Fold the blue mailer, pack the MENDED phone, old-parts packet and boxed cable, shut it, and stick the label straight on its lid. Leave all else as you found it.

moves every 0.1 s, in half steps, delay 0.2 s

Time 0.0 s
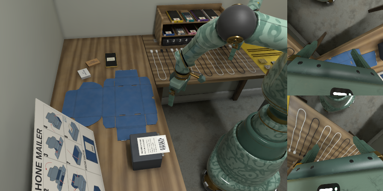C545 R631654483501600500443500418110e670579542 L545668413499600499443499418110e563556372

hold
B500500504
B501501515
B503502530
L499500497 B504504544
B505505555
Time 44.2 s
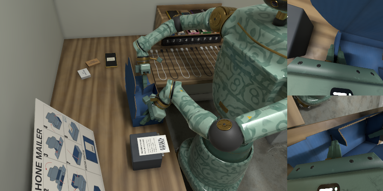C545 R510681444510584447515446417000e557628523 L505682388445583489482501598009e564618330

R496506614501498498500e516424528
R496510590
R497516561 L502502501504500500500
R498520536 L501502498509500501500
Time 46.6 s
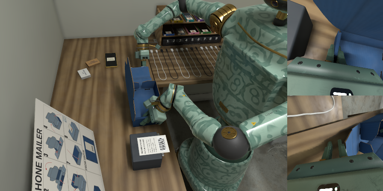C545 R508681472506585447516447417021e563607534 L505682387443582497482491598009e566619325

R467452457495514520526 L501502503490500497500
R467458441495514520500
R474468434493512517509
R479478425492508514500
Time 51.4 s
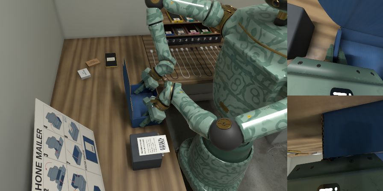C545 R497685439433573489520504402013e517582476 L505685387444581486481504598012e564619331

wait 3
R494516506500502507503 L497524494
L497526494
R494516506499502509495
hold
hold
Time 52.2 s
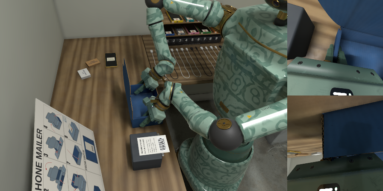C545 R497685439433573489520504402016e517581476 L505685387444581486481504598012e564619331

hold
hold
R494516506502500508496 L495524493494500510496
hold
hold
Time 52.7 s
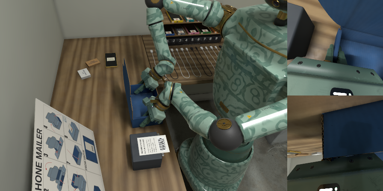C545 R497685439433573489519503402012e517581476 L505685387444582486481504598012e564619331

L495524493
L495524493494500510500
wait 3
R497528505502500501510 L495528493494500510503
R499536506505500496500 L495532493
R499536506504500498500
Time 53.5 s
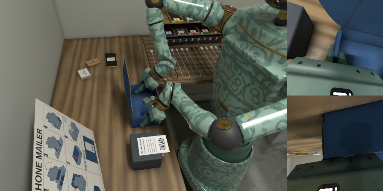C545 R497685439433573489519503402011e517581476 L505685387444582486481503598012e564619331

hold
hold
R493526505501502510492
hold
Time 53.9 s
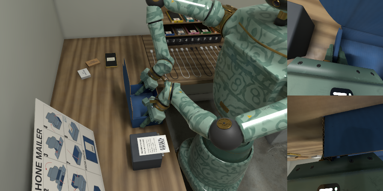C545 R498686439439578490521503402021e517580475 L505685386446583486481504598014e564619331

hold
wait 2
R490510506500502516500e498544524 L492516493
R489498507501502519500e502544545 L492506493
R488494509500502521500e503540543 L493502491
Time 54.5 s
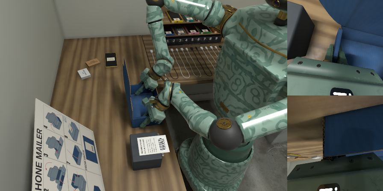C545 R499686439439579490521503402013e517579475 L505685386446583486481504598014e564619331

R489496510e503534530 L495502488
R492500509500502512500e502526520
Re500516512 L497508489497502510497
hold
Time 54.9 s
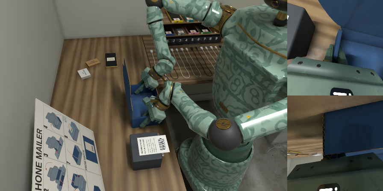C545 R498684439434575490520504402014e518583482 L505684386444581485480505598015e564619331

hold
hold
hold
R495512509e497508494 L495516488
R495518509e494508483 L495522488
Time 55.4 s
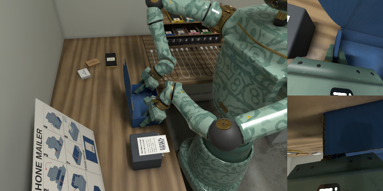C545 R498684439433573490520504402014e518584483 L505684386443581485481504598013e564619331

R495522509e493508477 L497526489
R495526509e491512472 L497528489
Re493516477 L497528489
hold
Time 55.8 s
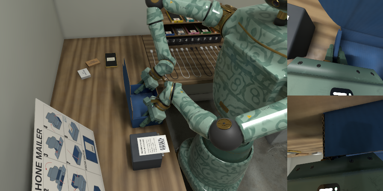C545 R497685439433573490520504402014e518583480 L505684386443581485481504598013e564619331

hold
hold
L496506491495500509500
L501490494496500507500
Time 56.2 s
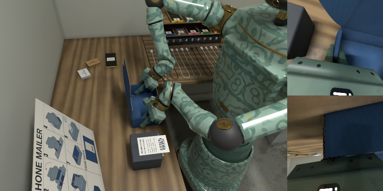C545 R498685439434575489520504402014e517581476 L505685386444582486481504598013e564619331

L514486496496502507500
L528490500497502505500
L536500505
L536508505
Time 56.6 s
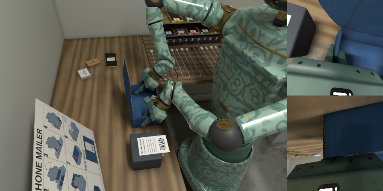C545 R498685439435575489521504402014e517581477 L507683386444582485481504598013e564618330

L521514503
L504516498
L491514495
L483512493
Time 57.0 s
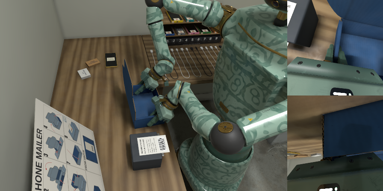C545 R498685439435575488521503402015e517581477 L513684387443581486481504598013e565620329

L482512492497498501500
L482514492496498502500
L482518492497498505500
L484520491
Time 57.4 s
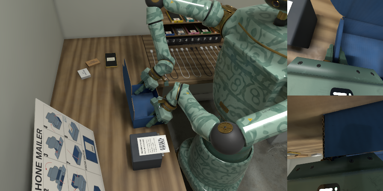C545 R498685439435575489521503402014e517581477 L512686387443581486482504598014e565620329

L487520490495496504500
L487520490
hold
hold
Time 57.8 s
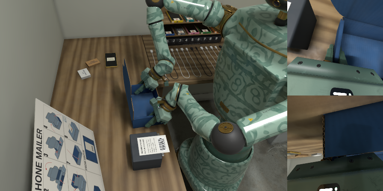C545 R498685439435575489520504402014e517581476 L511686387442580487482503598013e565621329

R493506512e500528523 L492510490
R494494515501502510506e506524538 L496500491494498506507
R493490517e508522546 L498494487
R493492519e507516539 L502494485
R496496511 L501496491
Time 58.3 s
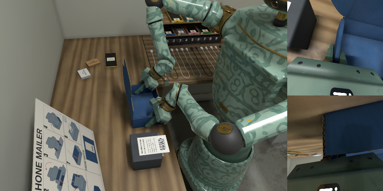C545 R498684439435575490520504402016e518582480 L511686387442580486482504598018e565621329

hold
L499500490497498501500
hold
hold
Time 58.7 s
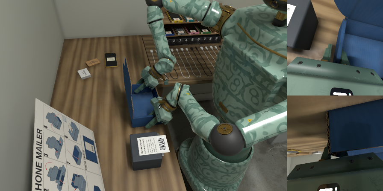C545 R497683441432573489520504402022e519583484 L511685386440579486482504598022e565620328

R497508510
R497516510
R498524511e494516487
R497528512e490512469
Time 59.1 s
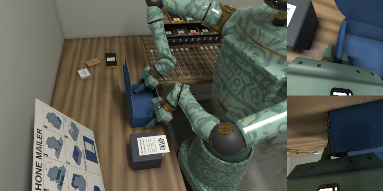C545 R497684441432572488521504402022e519584484 L511685386440579486481504598022e565620328

R499526513e491514472
Re494520487
L498500492
hold
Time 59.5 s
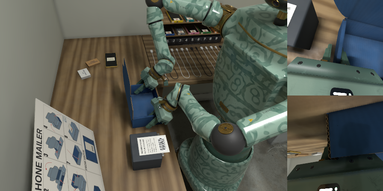C545 R497685440434574488521503402021e518582480 L511685386440579485481504598022e565620328

hold
hold
hold
hold
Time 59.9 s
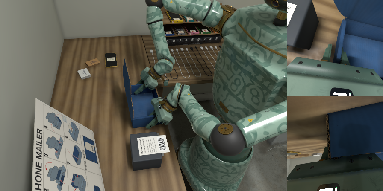C545 R497685440434575488521503402021e518582480 L511685386440579485481504598022e565620328

hold
hold
hold
hold
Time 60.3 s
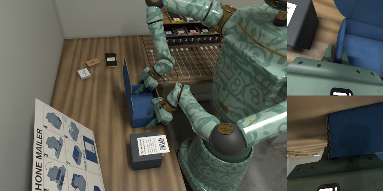C545 R497685440435575488521503402021e518582480 L511685386440579486481504598022e565620328

hold
L494488494
L491478495
L481480493
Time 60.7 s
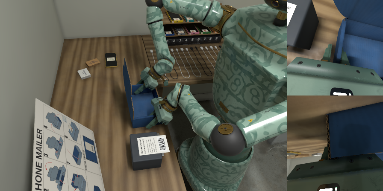C545 R497685440435575488521503402022e518582480 L511685386440579485481504598022e565620328

L472486488
L468494484
L468498479
L477502480
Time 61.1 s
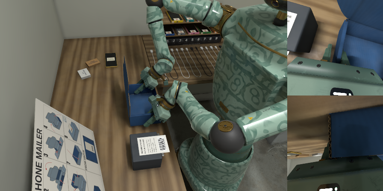C545 R497685441435575489520503402020e518582480 L508682386441579485482505598023e564619329

L483506481497496501507
L488514481
L490522482
L490524482
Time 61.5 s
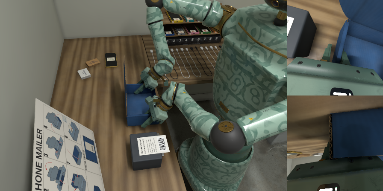C545 R497685441434575490519504402020e518582479 L506683386441580487483504599024e565618328

L490522482
L492520482
L492518482
hold
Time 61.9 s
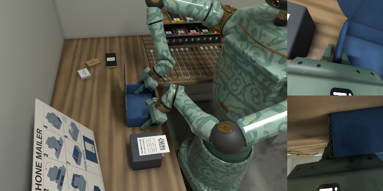C545 R497685440434575491518504402020e517582478 L506685385440579487483503599024e565620329

hold
R497518505e495524497 L495508493
R499516497e493522484 L495500501
R500512493e495526497 L495490504
R500510493499498509480e497532510 L494480503
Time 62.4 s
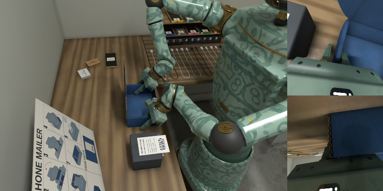C545 R497685440434575491518505402020e517582477 L506685385441580487483503599023e565620329

Re496530507
R495510501 L497494501
hold
L499498502
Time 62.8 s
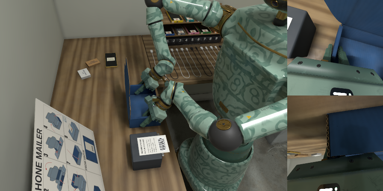C545 R498685438435575489521504402011e517582478 L505683386441579484481505598021e564619330

hold
hold
hold
hold
hold
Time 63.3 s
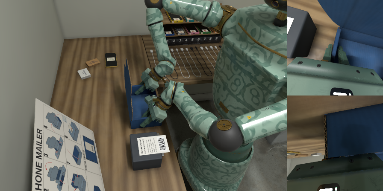C545 R498685438434575490520504402010e517582477 L505682386441579484481505598020e564619330

L496502502
hold
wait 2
L491500495500504500500
R495510509500500507500 L486498487500506500500
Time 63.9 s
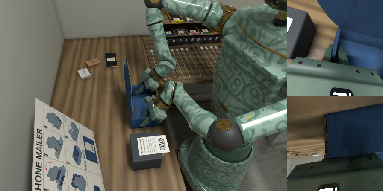C545 R498685438434575490519504402010e517582477 L505683386441579484481505598021e564619331

R494510510 L490498482500504500500
R494510515 L498500483500502500500
L502502489
L501504491
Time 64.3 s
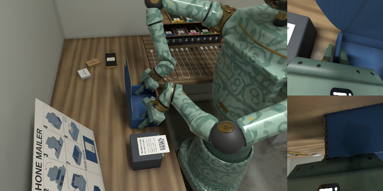C545 R498685438434575489519503402010e517583478 L503682383440579486484505599021e564618328

L498514492
R493510517 L498524492e501504503
L501532491
L499534490
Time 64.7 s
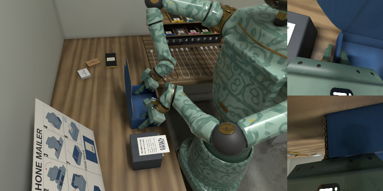C545 R498685438434575489520503402010e517583478 L503683383440579488485504599022e565619327

L499534490
hold
hold
hold
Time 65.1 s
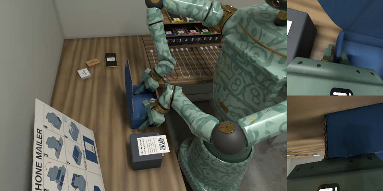C545 R498685438434574489520503402010e517583478 L504685383442581489485503599022e565618328

hold
hold
R497502510503500506507e501520510 L494514494
R498490503503500506517e503514518 L494502499494498510506
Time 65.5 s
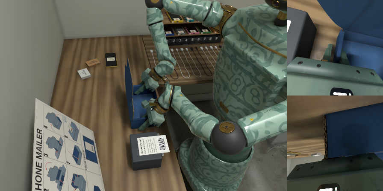C545 R498685438434574489519503402010e517583478 L504685383444582489485503599021e565618328

R499466502502500504500e512498539 L496484502
R501440503504502498500e522474561 L501462505
R503424515502512485500e534446564 L524432507e497492501
R506420529497524473500 L541412501500496504500e497454477
